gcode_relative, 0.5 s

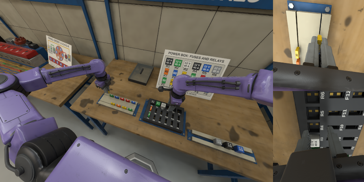R 489 -47 91, 0 0 -100, -98 -22 0, 38. L 445 392 88, 1 -1 -100, 100 -5 1, 8. Base. Head 22 51. Camera 120 32 624, 58 24 -78, 38 -92 0

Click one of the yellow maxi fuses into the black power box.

T1 G91 G1 X-36.4 Y-142.2 Z0.5 A-0.2 B-0.1 C33.7 S37.8
T2 G91 G1 X-15.7 Y-138.8 Z5.1 A0.2 B0.1 C-32.0 S0.0
